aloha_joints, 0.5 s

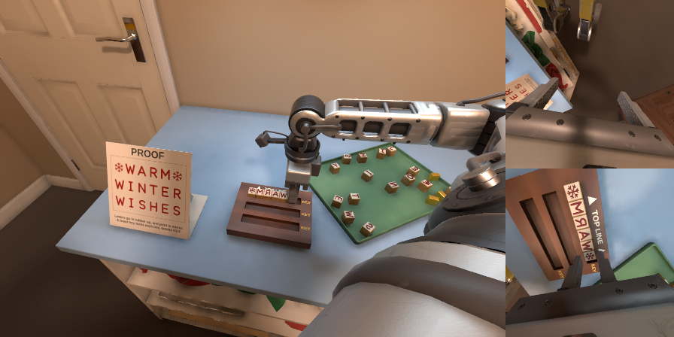R joints 28 78 -40 121 -105 85 -3, 334 -349 56, 0 0 -100, 66 -75 0, 28. L joints -21 132 46 133 -49 76 -118, 283 189 277, 0 0 -100, 0 100 0, 110. Torso joints 356. Base. Head -37 43. Camera 106 -50 474, 58 -44 -68, -61 -79 0
[-0.363, 2.310, 0.808, 2.313, -0.855, 1.329, -2.058, 1.00, 0.480, 1.370, -0.695, 2.118, -1.836, 1.491, -0.052, 0.25, 0.356, 0.000, 0.000, 0.000, -0.653, 0.751]

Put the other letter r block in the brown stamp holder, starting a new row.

[-0.363, 2.310, 0.807, 2.313, -0.855, 1.329, -2.058, 1.00, 0.377, 1.740, -0.743, 2.139, -1.634, 1.185, -0.297, 0.29, 0.356, 0.000, 0.000, 0.000, -0.653, 0.751]
